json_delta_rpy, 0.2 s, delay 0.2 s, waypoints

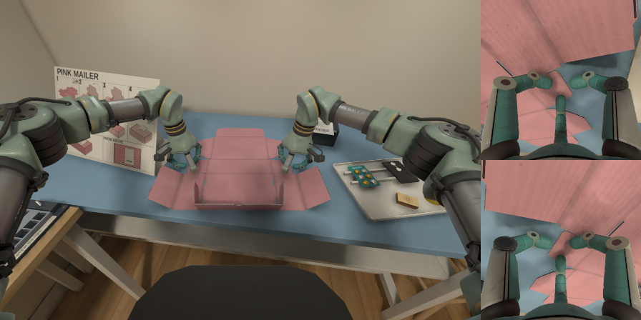R 605 -165 2, 0 12 -99, 1 99 12, 30, tips 0 -23 132, 20 12 132, -20 11 132. L 609 170 2, 0 -12 -99, 1 99 -12, 29, tips 0 23 132, 20 -11 132, -20 -11 133. Base. Head 0 41. Camera 111 0 477, 75 0 -66, 0 -100 0

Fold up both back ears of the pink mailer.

{"right": {"position": {"x": -0.1, "y": 11.3, "z": -2.4}, "rotation": {"roll": 0.0, "pitch": 0.1, "yaw": 0.0}, "grip": 0.22, "thumb": {"thumb_x": 0.0, "thumb_y": -0.2, "thumb_z": 0.5}, "index": {"index_x": 0.1, "index_y": -0.1, "index_z": -0.2}, "middle": {"middle_x": 0.0, "middle_y": -0.3, "middle_z": 0.1}}, "left": {"position": {"x": -0.3, "y": -11.6, "z": -2.3}, "rotation": {"roll": -0.1, "pitch": 0.1, "yaw": 0.0}, "thumb": {"thumb_x": 0.0, "thumb_y": 0.4, "thumb_z": 0.7}, "index": {"index_x": 0.1, "index_y": 0.0, "index_z": 0.5}, "middle": {"middle_x": -0.2, "middle_y": -0.1, "middle_z": -0.3}}, "base": {"forward": 0.3, "left": 0.3, "turn_left": 0.0}, "head": {"pan": 0.2, "tilt": -0.1}}
